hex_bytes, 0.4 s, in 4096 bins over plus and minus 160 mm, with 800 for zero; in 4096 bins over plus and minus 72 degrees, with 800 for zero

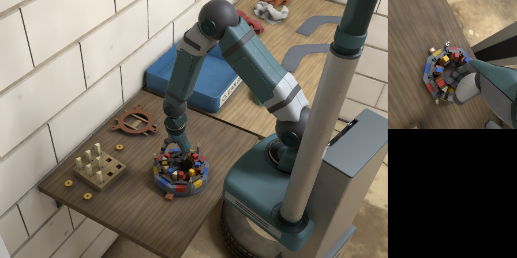R -36 1113 1052, -55 83 9, 81 56 -16, 25, tips 15 27 124, 24 67 125, 6 67 125. Base. Camera 1214, 3 68 73, 100 -5 0

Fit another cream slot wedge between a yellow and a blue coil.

7435DE77980775D71BBCD800800800800800800800800800800800800
